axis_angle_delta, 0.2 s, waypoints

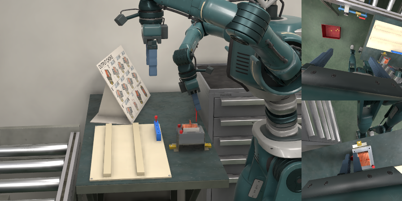R 220 -254 148, -29 -1 -96, 0 100 -1, 10. L 430 234 442, 0 0 -100, 0 -100 0, 110. Base. Camera 515 1585 788, -6 -95 -31, -100 6 -1

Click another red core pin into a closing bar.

right position: -1.0 0.8 -0.8; rotation: 0.89 0.37 -0.26 0.2; gripper: 0.0
left position: 0.0 0.0 0.0
base: 0.0 0.0 0.0
